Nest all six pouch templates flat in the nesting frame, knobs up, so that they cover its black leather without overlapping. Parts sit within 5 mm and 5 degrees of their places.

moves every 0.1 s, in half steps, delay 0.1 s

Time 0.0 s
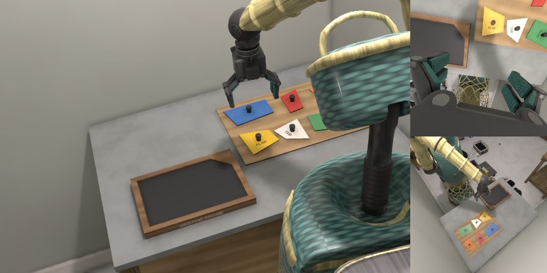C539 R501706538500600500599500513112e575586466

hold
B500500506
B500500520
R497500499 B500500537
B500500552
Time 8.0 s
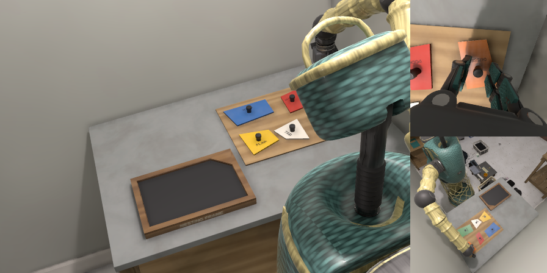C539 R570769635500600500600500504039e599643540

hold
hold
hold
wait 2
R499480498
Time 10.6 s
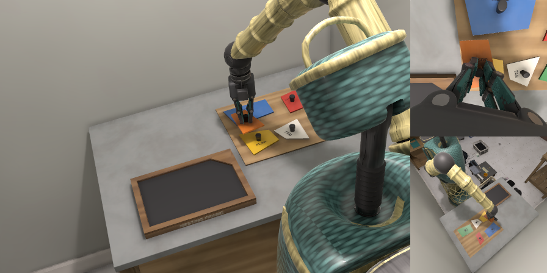C539 R492754579500600500600500497015e550615512

R399498428500504500500e433500460
R398498426
R398498426
R399498428501502502500
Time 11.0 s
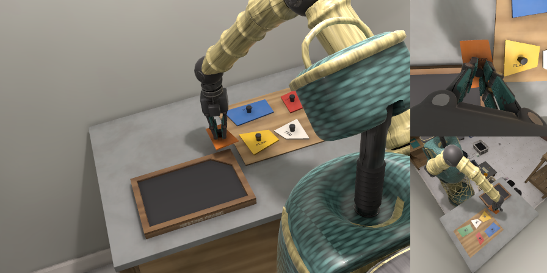C539 R470754563501600500600499495015e535615502

R398500426499504503500e450512470
R398500426498504501500e466520490
R399500428e480526510
R400500430500502500500e480530514
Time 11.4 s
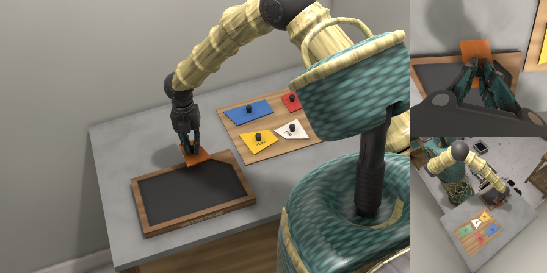C539 R445753545501600500600499493015e522619496

R401500429e480536521
R410498434501502502500e479536519
R422502444e482538520
R440510457499502503500e483540522
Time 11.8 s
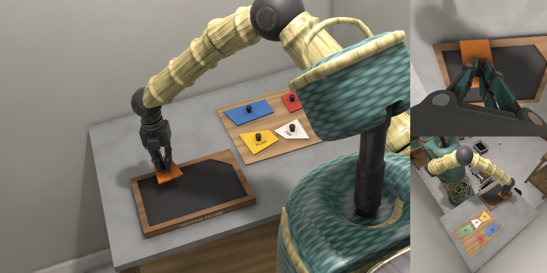C539 R427753532501600500600499491015e518625499

R455518468e484538519
R470524479e485530512
R484526487e485522506
R493522494e493516509
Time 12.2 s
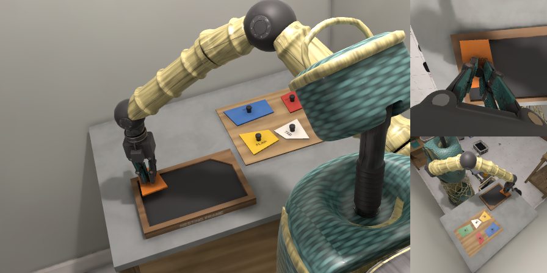C539 R417757525500600500600500490015e514633502

R499516498e500516515
R502512499500502500500e507514517
R501508502e506512515
R500504500e504508509
